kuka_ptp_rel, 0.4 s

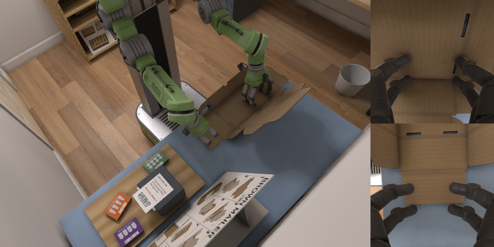R joints 11 -7 67 38 64 -125 36, 519 -198 39, 0 34 -94, 100 0 0, 47, tips 19 -32 132, 18 31 132, -18 31 132, -18 -32 132. L joints -15 -3 43 66 35 -113 -38, 549 81 22, 22 -2 -97, 0 100 -2, 69, tips 18 43 147, 18 -43 147, -18 -43 147, -18 43 147. Torso joints 728. Base. Camera 903 -531 939, -44 29 -85, 67 74 -9

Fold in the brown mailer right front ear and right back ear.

R: PTP_REL {A1 -0.04, A2 -0.05, A3 0.04, A4 0.04, A5 -0.01, A6 -0.01, A7 0.05}
R: GRIP(126.1)
R: SET_thumb({thumb_x 0.1, thumb_y -59.7, thumb_z -7.4})
R: SET_index({index_x 0.0, index_y 61.1, index_z -5.9})
R: SET_middle({middle_x 0.0, middle_y 61.1, middle_z -6.4})
R: SET_ring({ring_x 0.0, ring_y -60.0, ring_z -5.6})
L: GRIP(79.1)
L: SET_index({index_x 0.0, index_y -0.6, index_z -1.0})
